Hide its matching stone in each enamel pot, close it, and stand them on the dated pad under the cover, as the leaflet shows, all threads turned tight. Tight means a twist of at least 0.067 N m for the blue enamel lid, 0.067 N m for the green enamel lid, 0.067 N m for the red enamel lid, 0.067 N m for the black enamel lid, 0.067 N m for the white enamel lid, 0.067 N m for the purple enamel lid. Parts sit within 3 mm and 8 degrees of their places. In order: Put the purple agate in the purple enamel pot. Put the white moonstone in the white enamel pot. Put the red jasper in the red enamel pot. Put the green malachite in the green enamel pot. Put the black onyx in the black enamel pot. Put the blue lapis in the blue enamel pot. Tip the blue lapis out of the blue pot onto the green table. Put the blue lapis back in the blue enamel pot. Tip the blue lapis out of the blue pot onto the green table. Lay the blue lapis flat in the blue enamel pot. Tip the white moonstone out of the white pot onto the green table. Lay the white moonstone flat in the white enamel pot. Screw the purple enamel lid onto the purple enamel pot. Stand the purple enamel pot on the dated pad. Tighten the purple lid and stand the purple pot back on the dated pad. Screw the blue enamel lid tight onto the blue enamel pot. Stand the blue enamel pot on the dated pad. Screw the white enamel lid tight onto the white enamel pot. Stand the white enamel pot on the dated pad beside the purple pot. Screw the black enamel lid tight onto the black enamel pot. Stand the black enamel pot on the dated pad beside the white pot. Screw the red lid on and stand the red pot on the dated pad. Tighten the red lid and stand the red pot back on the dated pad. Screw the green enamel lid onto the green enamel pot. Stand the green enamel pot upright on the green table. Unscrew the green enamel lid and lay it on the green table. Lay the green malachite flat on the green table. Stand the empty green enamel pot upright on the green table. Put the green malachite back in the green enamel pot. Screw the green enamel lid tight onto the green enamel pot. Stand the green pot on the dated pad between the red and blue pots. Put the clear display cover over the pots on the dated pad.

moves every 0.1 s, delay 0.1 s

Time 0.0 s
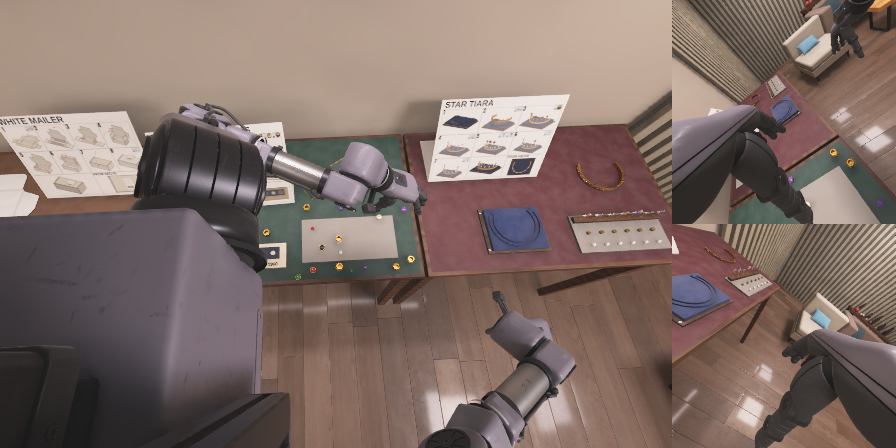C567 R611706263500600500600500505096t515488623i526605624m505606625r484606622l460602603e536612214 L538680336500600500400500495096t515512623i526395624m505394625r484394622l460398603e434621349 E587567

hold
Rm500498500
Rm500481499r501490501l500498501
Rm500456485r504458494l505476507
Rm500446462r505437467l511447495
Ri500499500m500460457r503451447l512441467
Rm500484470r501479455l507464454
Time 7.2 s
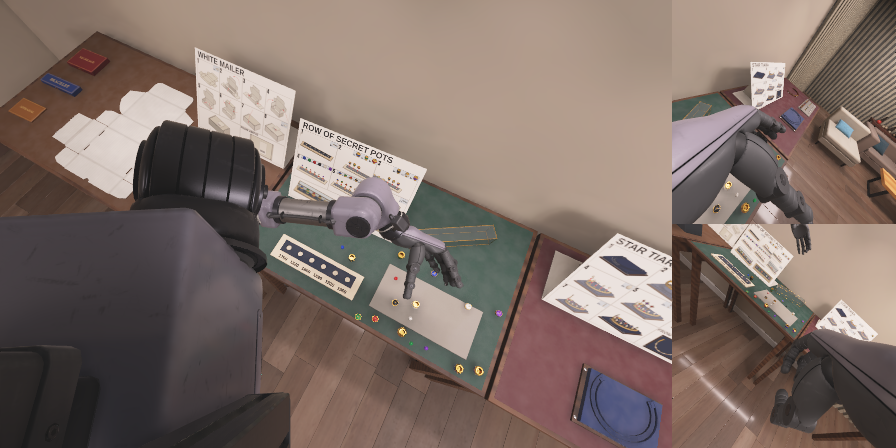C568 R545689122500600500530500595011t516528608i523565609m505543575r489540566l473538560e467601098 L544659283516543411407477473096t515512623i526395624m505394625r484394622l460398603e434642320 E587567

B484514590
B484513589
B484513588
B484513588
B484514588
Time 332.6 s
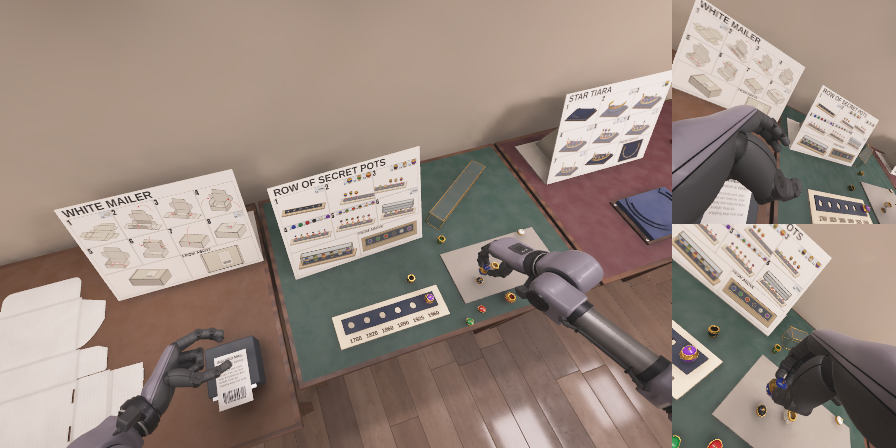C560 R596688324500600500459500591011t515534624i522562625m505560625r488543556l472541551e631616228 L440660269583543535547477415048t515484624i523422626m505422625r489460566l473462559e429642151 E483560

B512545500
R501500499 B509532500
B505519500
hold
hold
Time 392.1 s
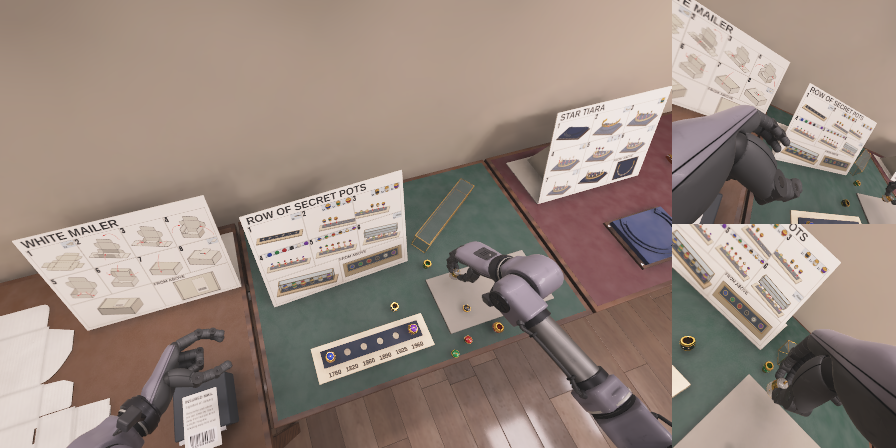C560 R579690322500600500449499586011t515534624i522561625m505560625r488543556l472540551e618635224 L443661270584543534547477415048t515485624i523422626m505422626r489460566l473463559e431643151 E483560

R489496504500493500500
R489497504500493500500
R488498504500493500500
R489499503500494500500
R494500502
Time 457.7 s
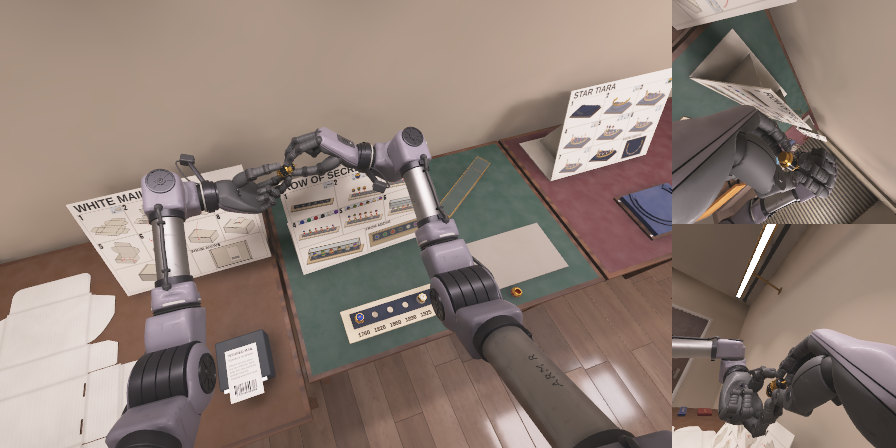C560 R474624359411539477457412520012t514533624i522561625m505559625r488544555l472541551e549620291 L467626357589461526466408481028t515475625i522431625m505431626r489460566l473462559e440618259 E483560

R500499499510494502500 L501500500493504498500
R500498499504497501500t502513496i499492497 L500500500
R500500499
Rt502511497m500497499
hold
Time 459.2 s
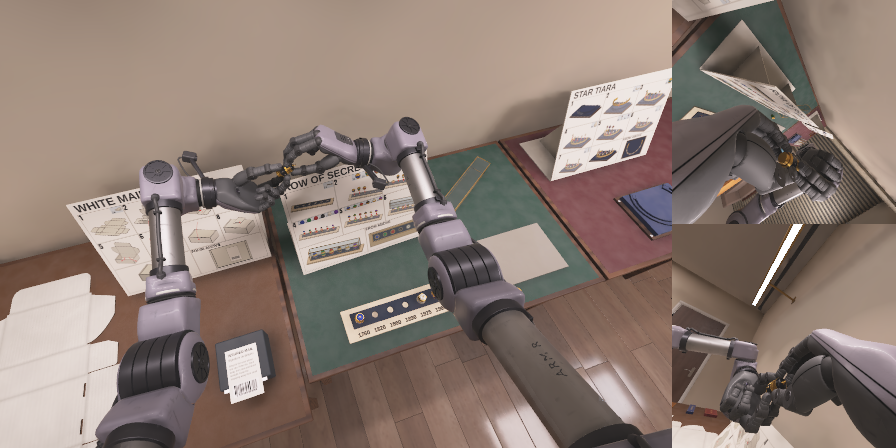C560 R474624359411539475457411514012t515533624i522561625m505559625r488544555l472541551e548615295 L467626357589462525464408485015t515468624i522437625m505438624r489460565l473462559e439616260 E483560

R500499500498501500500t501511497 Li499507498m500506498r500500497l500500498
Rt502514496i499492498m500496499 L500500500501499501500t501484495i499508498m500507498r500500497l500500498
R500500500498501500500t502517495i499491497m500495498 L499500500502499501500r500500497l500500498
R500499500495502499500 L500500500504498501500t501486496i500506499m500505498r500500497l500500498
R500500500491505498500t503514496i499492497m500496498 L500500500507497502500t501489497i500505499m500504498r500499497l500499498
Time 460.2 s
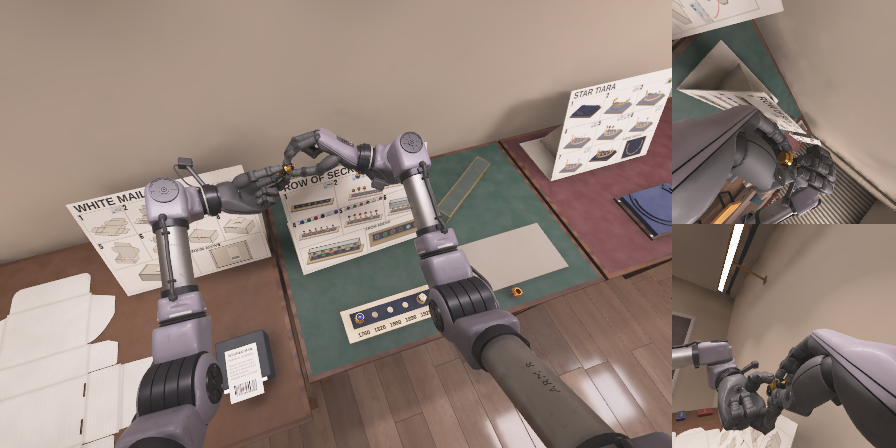C560 R474624359411539475454424547012t515533624i522561625m505559625r488544555l472541551e550627285 L467626357589462526474412460015t515468624i522436625m505438625r488458556l473461552e442624254 E483560

R500500499473514493500t502513496i499492497m500496498 L501500499521490505500t500494498i500504499m500503499
R500500499472514492500t502517495i499490497m500494498 L501500500521489506500t501491497i500506498m500504498l500499500
R500499500470515492500t502518494 L500500500522489506500m500504499r500499499l500500499
R499499500469515492500i499489496m500493497 L500500500523489506500t501490497m500505498
R499500500468516491500t503516495 L500501499524488506500t501487496i500506498m500506498l500500499
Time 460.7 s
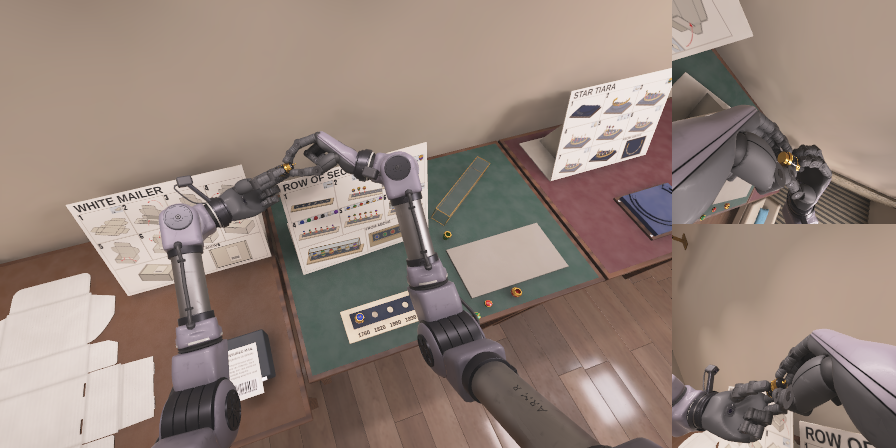C560 R474624359411539478463464586011t514534624i522561625m505560625r488544555l472541551e546637274 L467626357588461527492432427015t516467624i522437625m505439624r488458557l472460552e448633246 E483560

R499500500468516491500t503514495i499490496m500494497 L500501500524488506500
R500500500468516491500i499491497 L500501500524488506500i499507498
R499499500469515491500t504514496m500495498 L500500500523489506500
R499499500469514491500t503515495m500495498 L501500500523489506500
R499499500471513492500t503516495i499490497m500494498 L500501500522489505500t500488496i500506498m500505498r500500499
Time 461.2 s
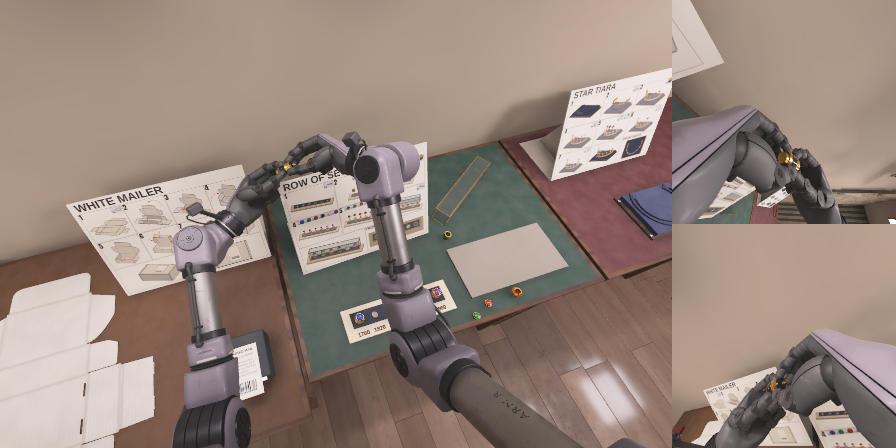C560 R474623359411541480488521597012t515533624i522561625m505559625r488544555l472541551e533635270 L467626357587459528515469406014t516467623i522437625m505439624r488457556l472460551e451638240 E483560

R499500500472513492500 L501501500521490505500t500489497
R499499500474512492500 L500501500519490505500
R499499500476511493500t503514496i499491497 L500500500518491505500t500489497
R499500500478510494500 L501500500516493505500m500504499
R500500500481509494500t504512496m500495497 L501500500514494505500t499490497
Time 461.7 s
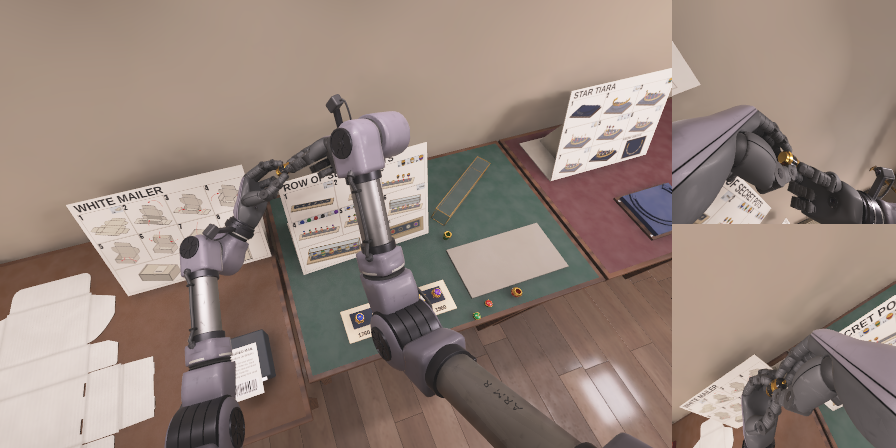C560 R474623359412543480513563577011t514534624i522561625m505560625r488544555l472541551e525627276 L468627356586457528533504406014t516467624i522437625m505439624r488457555l472460551e449638240 E483560

R500500501485507495500i499492498m500496498 L501500500512495504500
R500500500488505496500t505511497 L500500500510495502500t498494498i500504499m500502499
R500501500493503498500t505512496i499492497 Lt500495499
Rt505513496 Lt500496499m500499500
R500501500m500498499 Lt500494498i500506498m500501500
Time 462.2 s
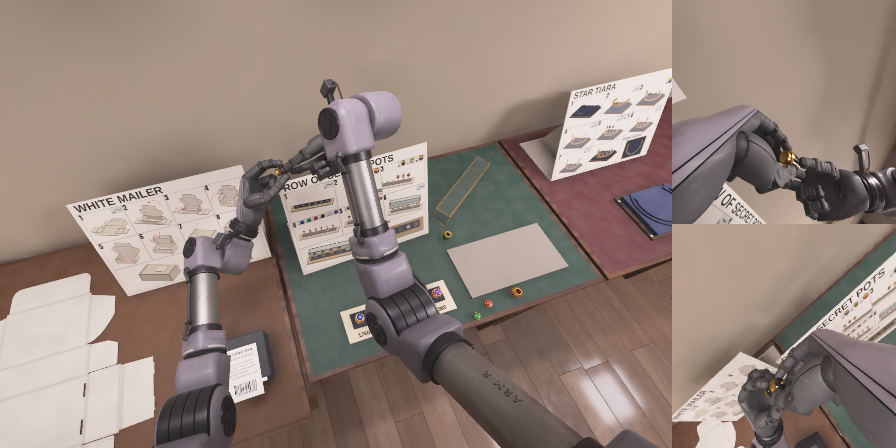C560 R474623359413544479524576560011t514533624i522561625m505558625r488544555l472541551e523621280 L467627357585456528540520411014t514467624i522435625m505440624r488457555l472460551e446635244 E483560

Rt504514496i499491497 Lt501493498
Rt504516495i499490497m500497499 Lt501489497i499508498m500504499r500500501
Rt503511497i499492497m500499500 Lt503480493i499512496m500508496
R500500500499500500500 L500500499501500501500t503476490i499515495m500511495
R500500501497501499500 L501500499503499501500t503476490
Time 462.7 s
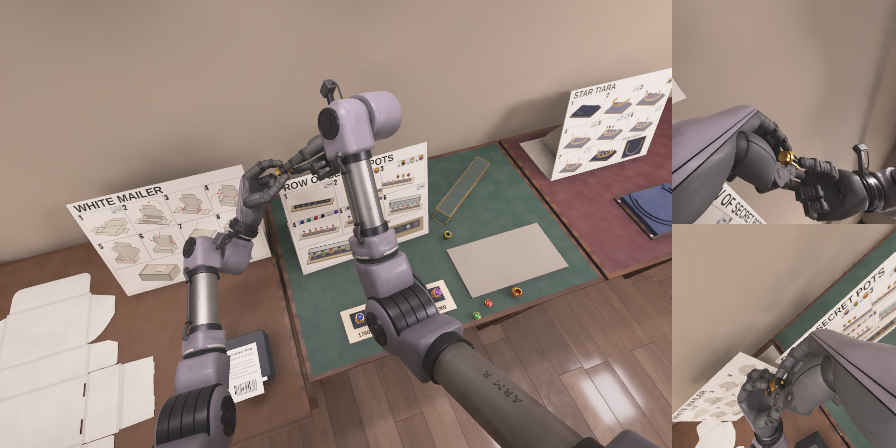C560 R474623359413544479524576560011t515533624i522562625m505558625r488544555l472541551e523621280 L468627357585456528540520411013t514466623i522436625m505440624r488457556l472460551e446635244 E483560

R500500501495503498500 L500500500505497502500t503476490i499516495m500511495
R500499501493504498500t503513496 L500500500507496502500t504475489i499517494m500513494r500500499
R500500500492504498500t504515496i499491497m500498499 L500500500508496502500t504474489i499518494
R500500501493503498500t505516495i499490497m500496499 L500500500507497502500t503475489
R500500501495502498500m500496498 L500499500505498501500t502476490i499517494m500512495
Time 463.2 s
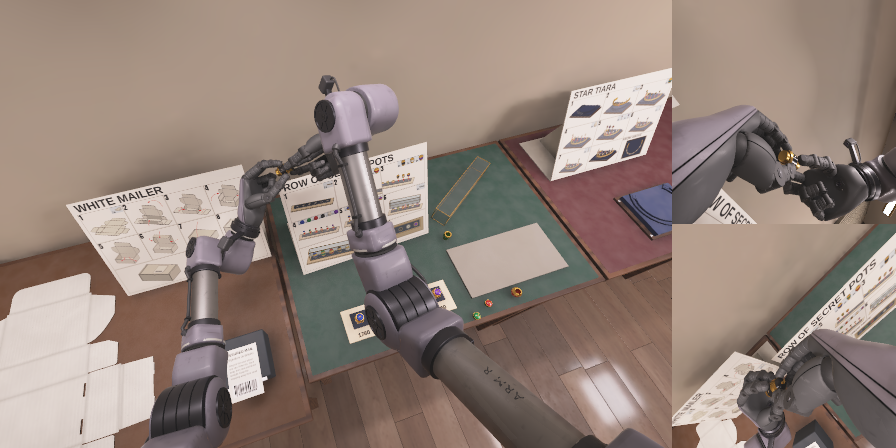C560 R474623359413544479529581551011t514533624i522561625m505558625r488544555l472541551e522619282 L468627357585456528544530415012t516465623i522436625m505440624r488457556l472460551e445632247 E483560

L500499499503499501500t502477491i499516495m500511495
Rt505515495i499491497m500497498 Lt501478491m500510495
Rt505514496i499492497m500497499 Lt501479492i499515495
Rm500497499 Lt501481493m500509496
Rt505514496 Li499514495
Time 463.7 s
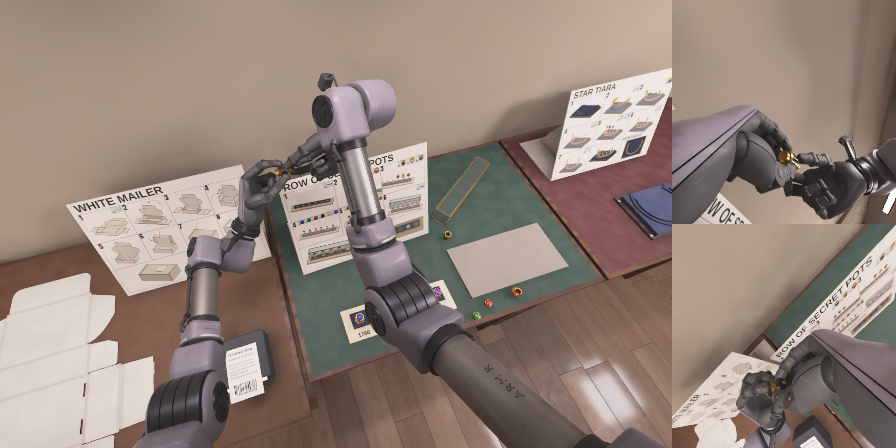C560 R474623359413545479531582548011t515533624i522561625m505559625r488544555l472541551e522617283 L468627356586456528545534417012t515465623i522436625m505440624r488457555l472460551e444630249 E483560

Lt501482493
L500500500i499513496m500508496
hold
Lt501481493i499514496m500509496
Lt501485495i499511497m500507497
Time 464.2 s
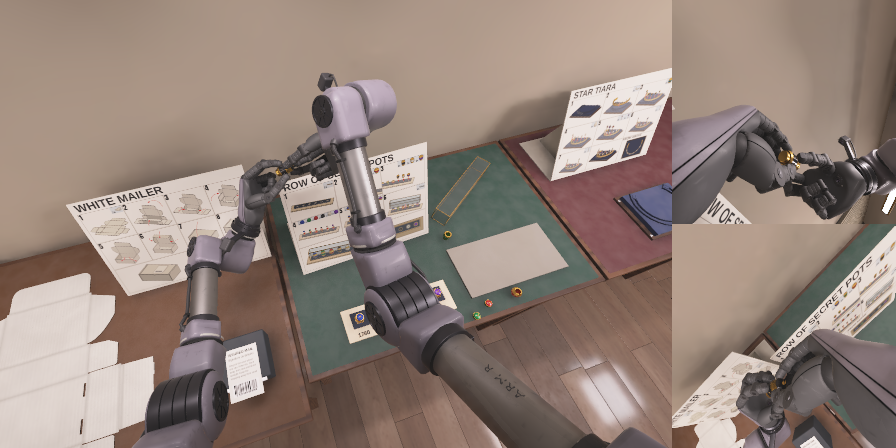C560 R474623359413545479531582548012t515533624i522560625m505559625r488544555l472541551e522617283 L468627356586456528544534417013t515466623i522436625m505440624r488457555l472460551e444630249 E483560

Lt500495499i500504499m500502499
Lt500501500i500500499m500499500
R500500500 Li500499500
Li500499500m500499500
Lt500500499i500499500
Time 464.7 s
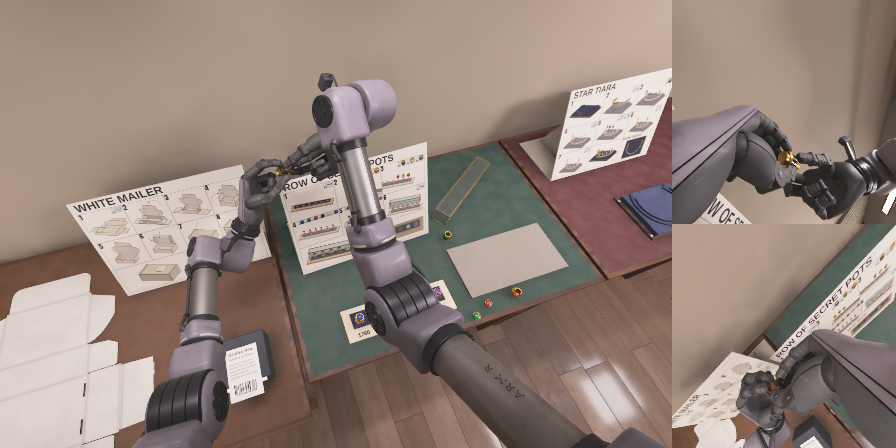C560 R474623359413545479531582548011t517533624i522561625m505559625r488544555l472541551e522617283 L468627356586456528544534417017t515468624i522434625m505438625r488457555l472460551e444630249 E483560

Rt502513496 Lt500503500i500497500m500498500
Lt500503500m500498499
Lm500498499
Li500501500
L500500500i500502500
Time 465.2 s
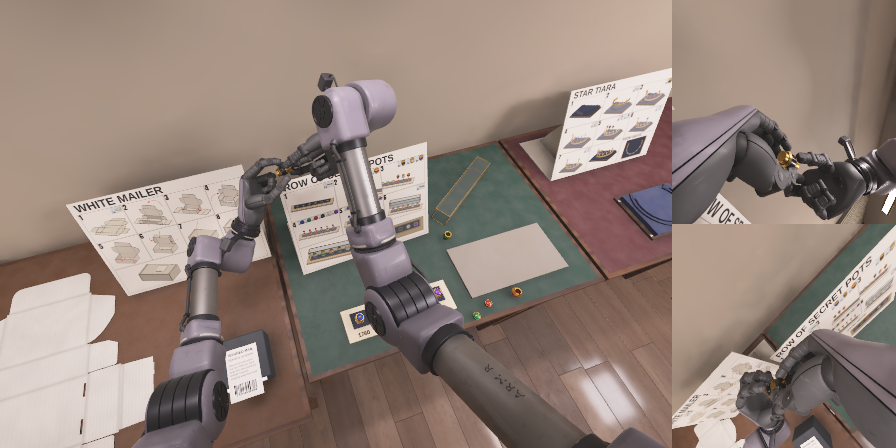C560 R474623359413545479531582548011t517533624i522561625m505559625r488544555l472541551e522617283 L468627356586456528544534417022t515470624i522431625m505435624r488457555l472460551e444630249 E483560

Rt501513496
Lm500501500
hold
hold
R500500500506497502500 L500500500495503499500t500505501i500496500m500496501r500501503l500501503
R500500500513494504500 L500500500490505497500t500509501i501493500m500492501r500502506l500501504
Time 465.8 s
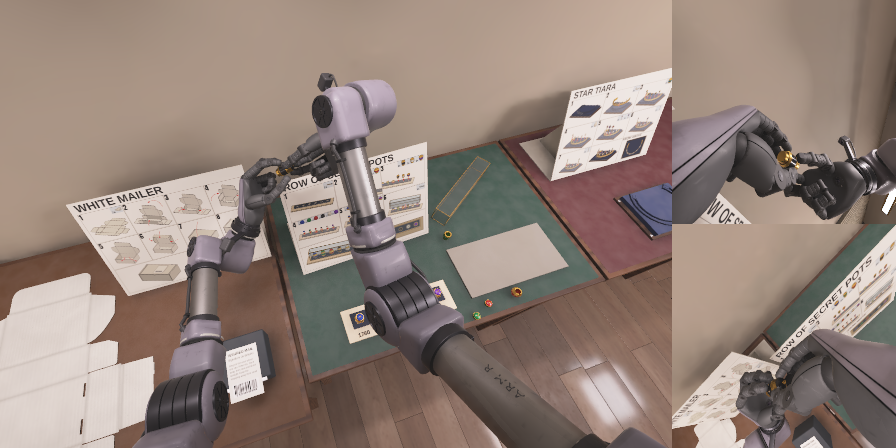C560 R474623359413545479531582548011t516533624i522561625m505559625r488544555l472541551e522617283 L468627356586456528544534417021t515470624i522433625m505435624r488457555l472460551e444630249 E483560

R500501499519491505500 L501500499485507496500t500509501i501493500m500492501r500502508l500501505
R500500499524489507500 L500500500482508495500m500495500l500501504
R500500500529486508500 L499499500478510494500r500500504l500501504
R501501500532485509500 L499499500475512493500m500499500
R501501500535483510500t500513496 L499499500473513492500r500500502
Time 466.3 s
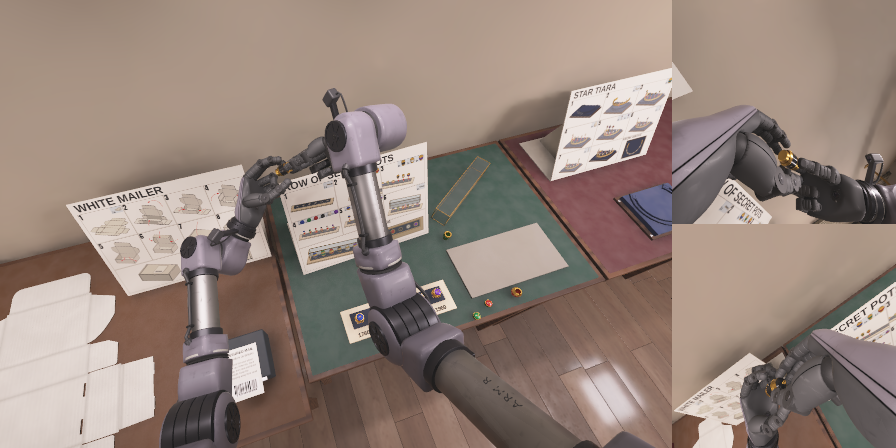C560 R474623359413544479509557581011t516533624i522561625m505559625r488544555l472541551e526628275 L468627356586458528532502405039t515480625i523426625m505426625r489460565l473462558e449638240 E483560

R501501500537482511500 L499498501470513492500
R500500500539481512500 L500499501469514492500
R501500500541481512500 L500499501468515491500
R501500500541481512500 L500500502468515491500
R501501501541480512500 L499499502467515491500
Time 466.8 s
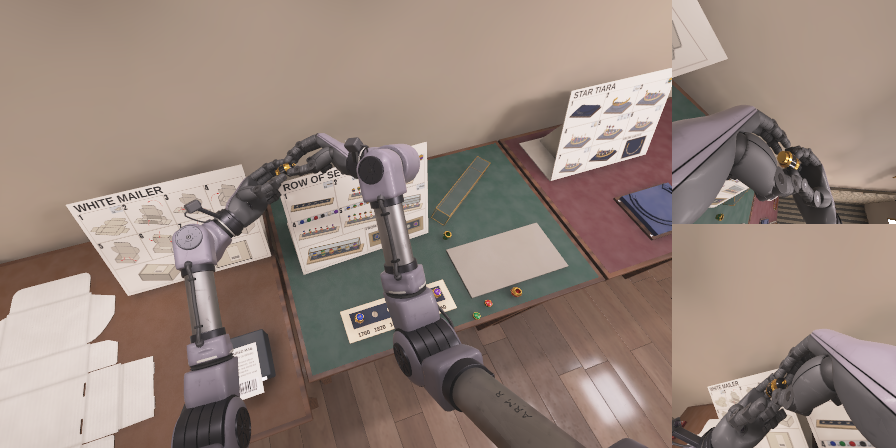C560 R474624358412541479476499597011t514534624i522561625m505559625r488544555l472541551e537636270 L468626356587459528507455411040t515480625i523425625m505426625r489460566l473462559e451637241 E483560

R500501501541480512500 L499499501468515491500
R501500502539480512500 L499499501469515492500
R501500501537481512500 L499500501471515493500
R501499502534483511500 L499499501474514493500
R501498501531485510500 L500499501477512493500
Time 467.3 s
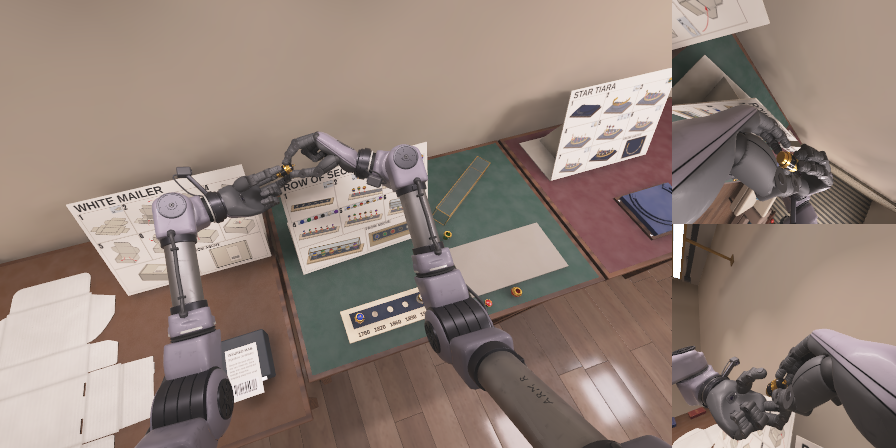C560 R474624359411540476454434560011t514534624i522561625m505559625r488544555l472541551e549632280 L467626357588461527478416450040t515480625i523425625m505426625r489460566l473462559e445628251 E483560

R501498501528486508500t503513496 L500500500479510494500
R501499501522489506500 L500500500483508496500
R500499500517491505500 L500500500487507497500
R500500499510494503500 L500500500492504499500
L500500500497502500500
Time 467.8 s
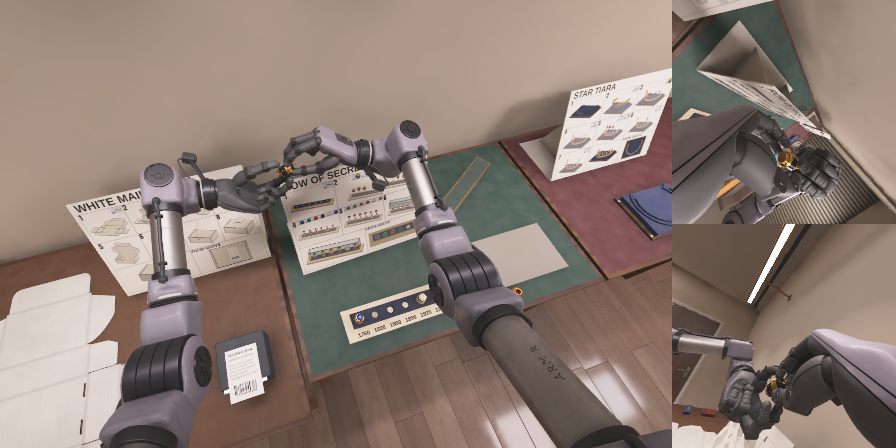C560 R474624359411538475457411515011t515534624i522561625m505559625r488544555l472541551e548616294 L467626357589461526464408486040t515481625i523425625m505426625r489460566l473462559e439616260 E483560

hold
hold
hold
hold
hold
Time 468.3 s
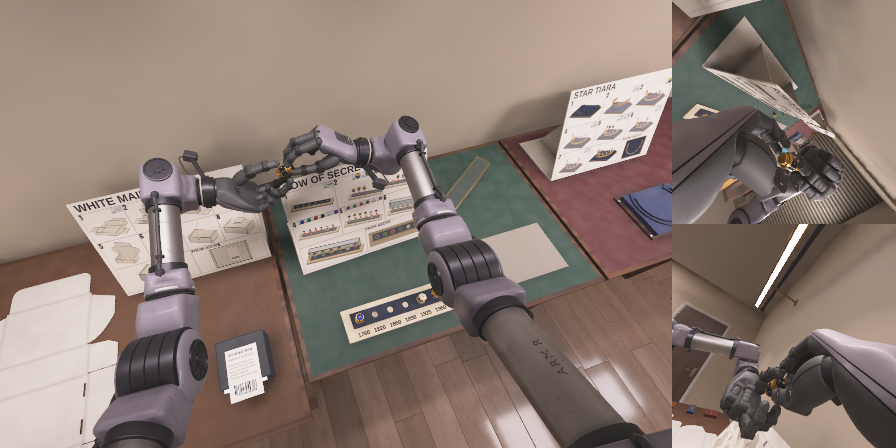C560 R474624359411538474458410511011t515534624i522561625m505559625r488544555l472541551e547613296 L467626357589462525464408489040t515480625i523425625m505426625r489460566l473462559e439614261 E483560

R499500500491506497500 L500500501508496502500t500495500i500504500m500503500
R499500500483511495500 L500501501514493503500t500492500i499507500m500507500
R500501496482511496500 L500503498514493503500t500489500i499510500m500510500
R500499498487509498500 L500501499511495502500t500495500i499505500m500505500
R500498501493506499500 L499499502507497502500t500495500i499505500m500505500
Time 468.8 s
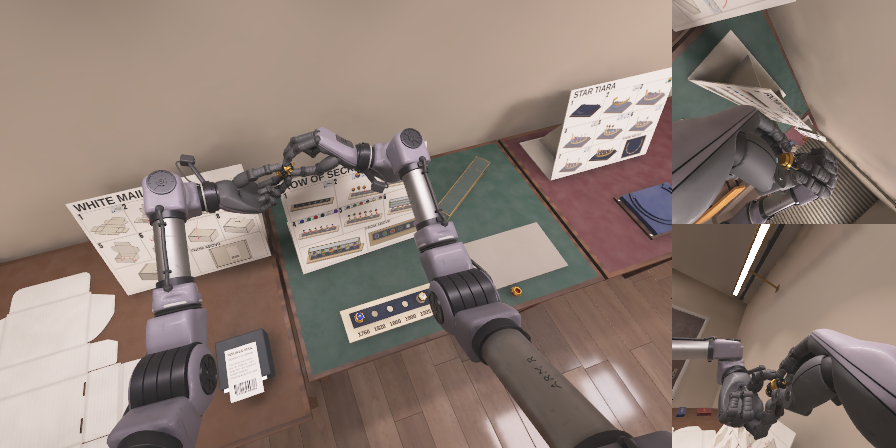C560 R474624359411539478455417533011t515534624i522561625m505559625r488544555l472541551e550624288 L467627357589461526469409471022t515472625i522434626m505434625r489460566l473462559e441621257 E483560

R500499500496503499500 L500500501504498501500t500496498i500502499m500501499
L500500500t501487496i499507498m500506498r500500498l500500498
R500500500499501500500 L500500499501499500500t501487496r500500497
R500499501499501500500 L499500500502499500500t501484495i499508498m500506498r500500497l500500497
R500499500498501500500 L500500500t502482494i499510497m500507497r500500497
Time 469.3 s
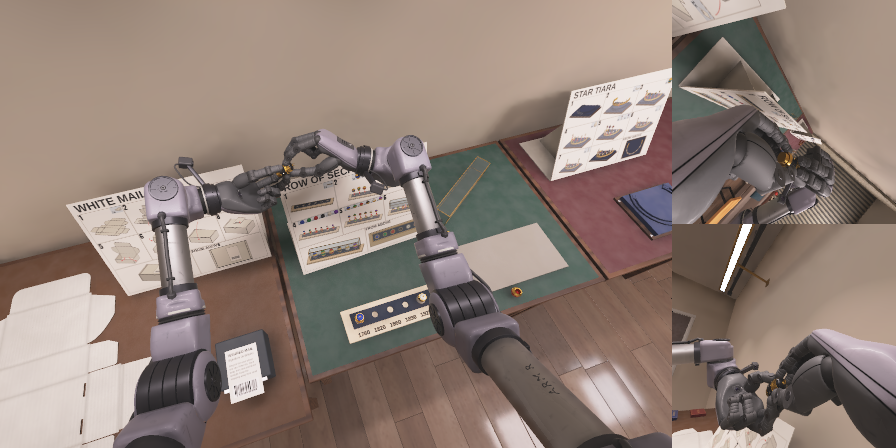C560 R474624359410539479456419540011t515534624i522561625m505559625r488544555l472541551e550629284 L467626357588461526471411465015t515467624i522437625m505439624r489460564l473462557e442623255 E483560

R500499500497501500500 L500500500502499501500t502483494i499509497r500500497l500500498
R500500500497501499500 L500500500502499501500t502484495m500506498r500500497l500500498
R500500500496502499500 L500500500502499501500t501486496i499508498m500505499r500500497l500500498
R500499500496502499500 L499500500503499500500t501487496i499507498m500504499r500499497l500499498
R500499500496502499500 L499500499503499500500t501489497m500503499r500499497l500499498
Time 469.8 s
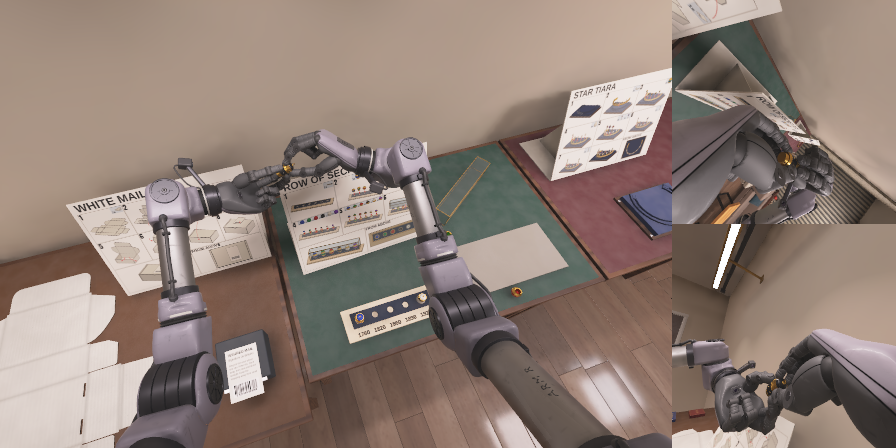C560 R474624359410539479456423546011t515534624i522561625m505559625r488544555l472541551e550630283 L467626357588461526473412461014t516467624i522438625m505439624r489460559l473462554e442624254 E483560

R500500500496502499500 L500501500502499501500t500491498i500505499l500499498
L500500500501499501500t500493498i500504499m500502499r500499498l500499498
L500500500t499494498m500501499
Lt499496499i500503499m500500499r500499500
Lt499497499i500502499r500500502l500500501
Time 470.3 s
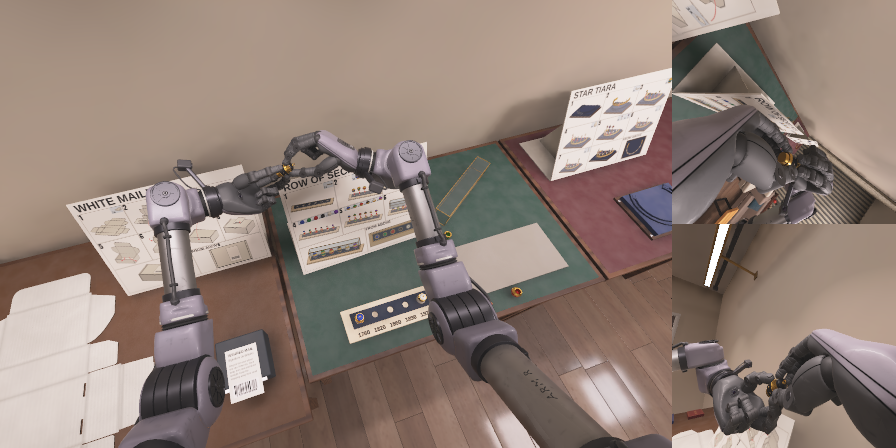C560 R474624359410539480456425549011t514534624i522561625m505559625r488544555l472541551e550631281 L467626357588461526474413459015t516468624i522437625m505439624r488458556l472460551e443625253 E483560

Lt499494498i500504499m500501500r500500503l500501502
Lt500484495i499508498m500506498r500501502
Lt502474490i499514496m500511496l500500501
Lt503471487i499516494m500512494r500500499l500499499
Lt503472488m500512494r500499498
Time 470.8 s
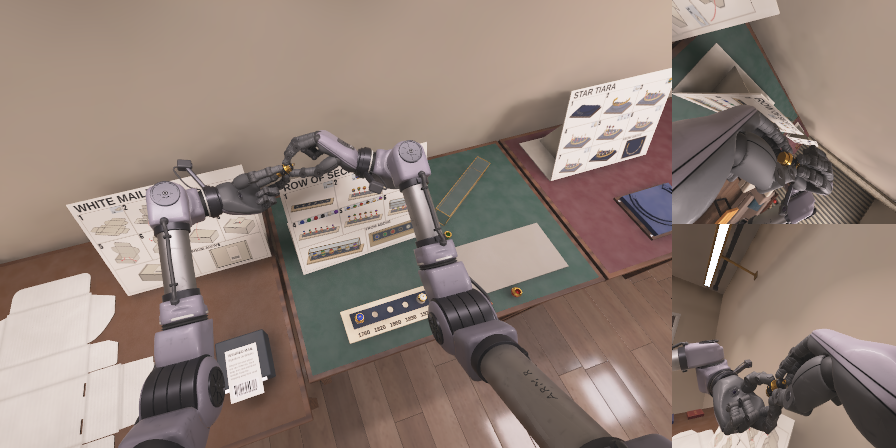C560 R474624359410539480456425549011t514534624i522561625m505559625r488544555l472541551e550631281 L467626357588461526474413458013t515467624i522438625m505439624r488458559l473461553e443625253 E483560

R500500500497501499500t503513496m500495498 L500500500503499501500t502474489m500512495l500499498
R500500500494503498500 L500500500506497501500t502475490i499514495m500511495
R500500500493504498500 L500500499507496502500t502477491i499513495m500510496r500499499
R500500499492504498500 L500501499508496502500t501479492i499512496m500509496
R500499500493503499500 L500500500507497502500t501481493i499511496m500508497
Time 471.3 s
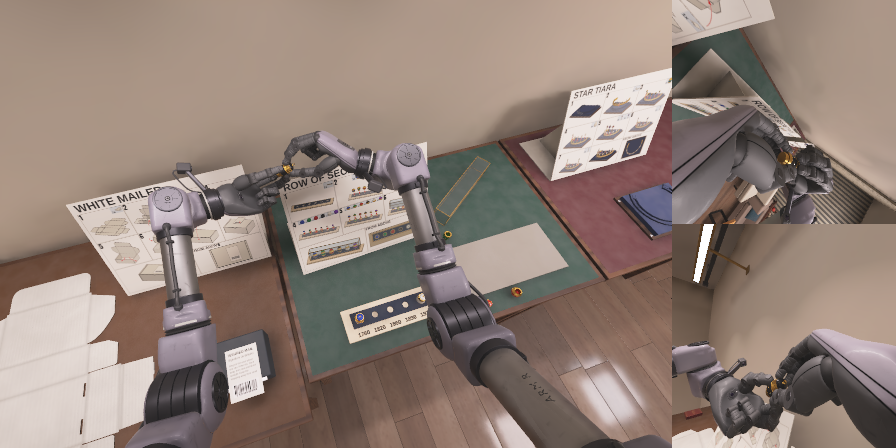C560 R474624359410540480456430557011t514534624i522561625m505560625r488544555l472541551e550633280 L467626357588461527478416451013t516466624i522438625m505440624r488457556l472460551e444627252 E483560

R500500500495502499500 L500500500505498501500t500482493
Rt506513496i500494498 Lt500482494m500507497
Lt500483494
Lt500482494
hold
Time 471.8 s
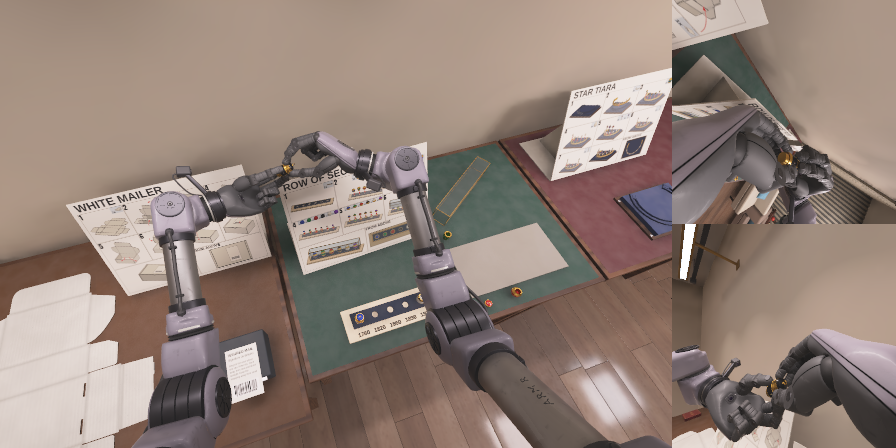C560 R474624359410540480457434562012t514533624i522560624m505560625r488544555l472541551e549634278 L467626357588461526480418446013t516467624i522438625m505440624r488457556l472460551e445629250 E483560

Lt499481493
Lt499480493m500508497
R500500500499501500500
hold
hold
Lt499486495i499509497m500506497
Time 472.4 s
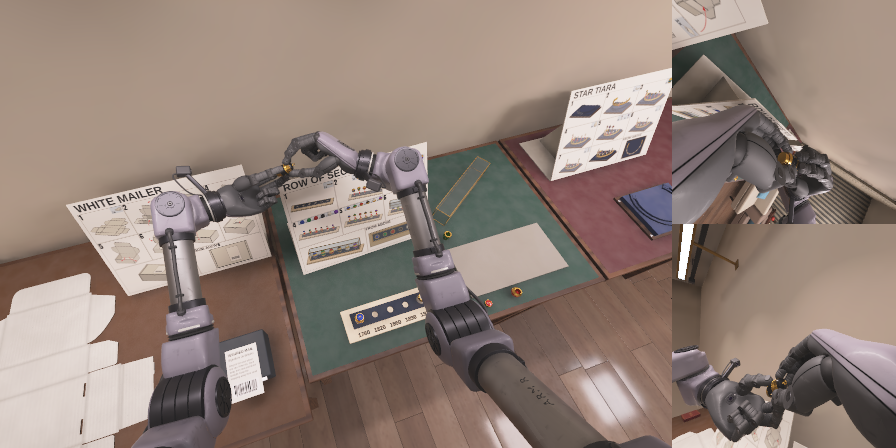C560 R474624358410540480457434562012t514533624i522560624m505560625r488544555l472541551e549634277 L467626357588461526480418446013t516467624i522438625m505440624r488457556l472460551e445629250 E483560

Rt506514496i500493498m500494497 Lt500495498i500503499m500502499
Lt500501500i500499500m500499500
hold
Lt499500500i500499500m500499500
Rt501513496 Lt499500500m500499500
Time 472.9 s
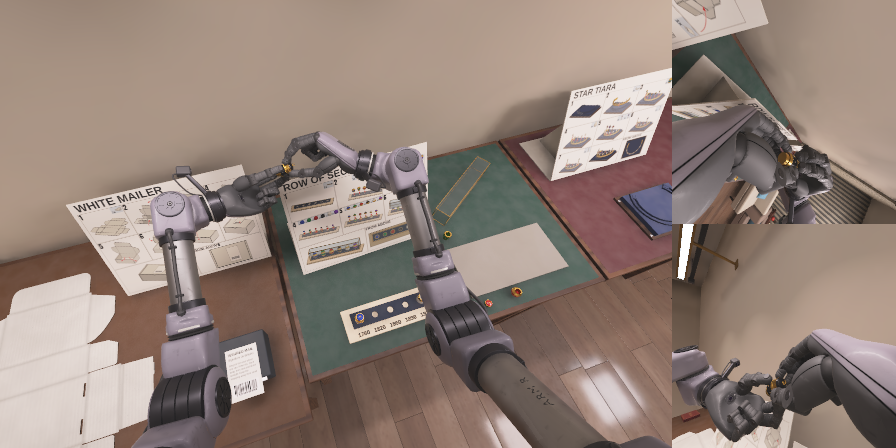C560 R474624359410540480457434562011t517534624i522561625m505559625r488544555l472541551e549634277 L467626357588461526480419446017t517469624i522436625m505438624r488457556l472460551e445629250 E483560

Lt500502500i500497500m500497500
Lt500503500m500496500
Lm500498500
Lm500499500r500502503l500501503
Lt499501500r500501505l501502505
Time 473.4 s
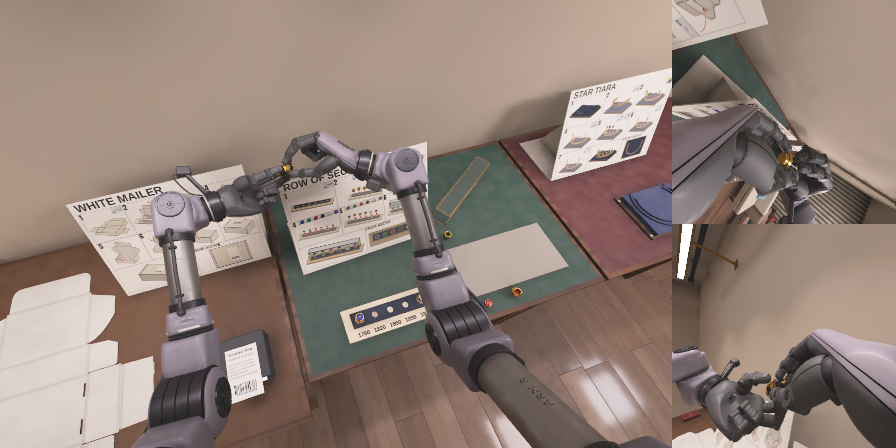C560 R474624359410540480457435562011t517534624i522561625m505559625r488544555l472541551e549634277 L467626357588461526480419446023t516472624i522433625m505434624r488457556l472460551e445629250 E483560

Rt500513496m500496499 Lm500499501r500501505l501502506
Lr500501505
Lr500501504l500501503
Rt500512496 Lr500501504l500500502
Rt500511497 Lt500502500i500499500m500498500
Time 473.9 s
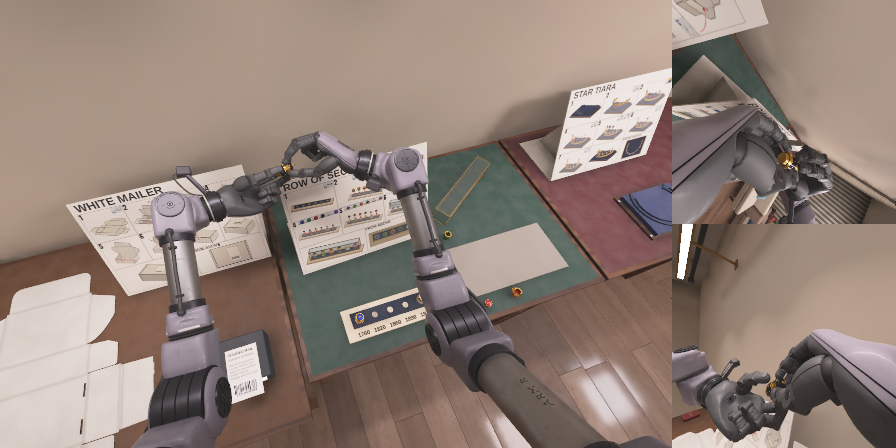C560 R474624359410540480457435562011t516534624i522561625m505559625r488544555l472541551e549634277 L467626357588461526480419446025t515473624i522433625m505433625r489459563l473462558e445629250 E483560

R501499501i500493498 L499501500t500505500i500495500m500495500l500500501
R502499501 L497501499t500508500i501492500m500492500
R504498501t501511497m500496498 L494503498t500510500i501490500m500490500
R505498501t501510497i500494498 L491504497m500493500
R508496502 L487507496
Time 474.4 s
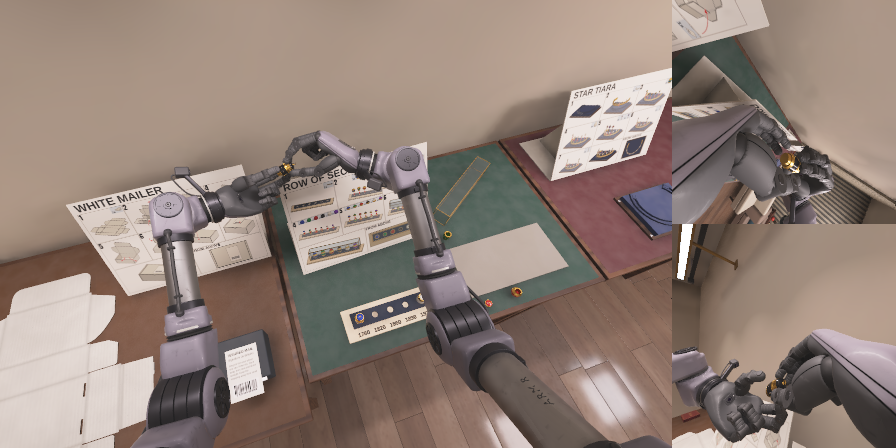C560 R474623359410540480457435562012t516533625i522561625m505559625r488544555l472541551e550634278 L466627356588461526480419445041t515481624i523425625m505425626r489459566l473462559e444629250 E483560

R510497502500500499500t500510497m500497498 L483509495501499501500
R512509499501501496500 L482514492502498503500
R513524495501502493500 L481519487503496505500
R515534491501503491500t501512496i500494498m500495498 L481524482503495507500
R517538489501504490500t502513496i500493498 L479526479504494508500
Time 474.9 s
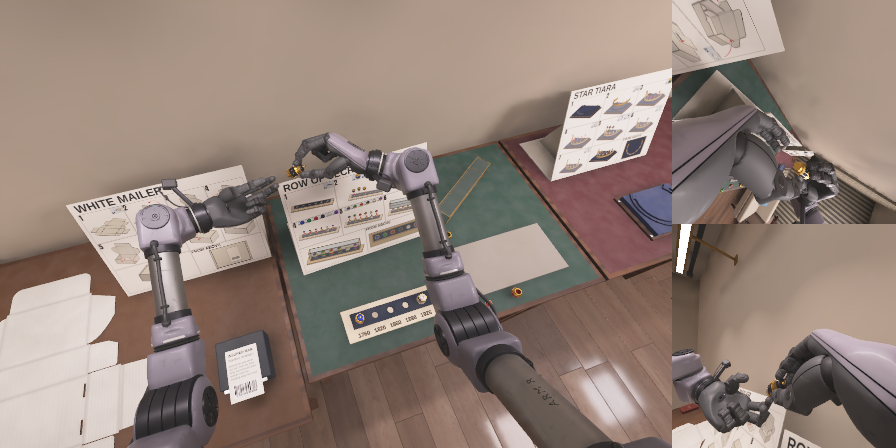C560 R480627359412544482455436562012t515533625i522561625m505560625r488544555l472541551e554636276 L458633353589463528484419443048t515485624i523422625m505422626r489459566l473462559e440632246 E483560

R519540488501504489500 L479526477504494509500
R521543486501504487500t502514496i500492498m500494498 L478528473505493511500
R524544483501504486500 L478528469505494512500
R527545481501504485500 L478528465505494513500
R529545479501504484500t501512496i500493497m500495498 L479526461506495515500
